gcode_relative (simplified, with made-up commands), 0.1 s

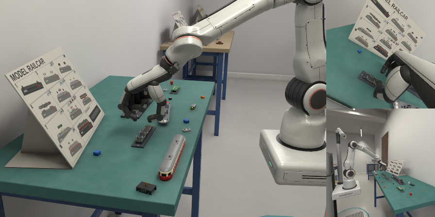R 617 140 60, 1 -1 -100, 99 -16 1, 16, tips 24 40 154, 24 93 157, 9 62 105, -14 57 94, -30 55 84. Base. Camera 486 1193 485, 6 -94 -34, -100 -6 0

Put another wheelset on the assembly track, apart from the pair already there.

G91 G1 X-0.2 Y-0.1 Z-1.9
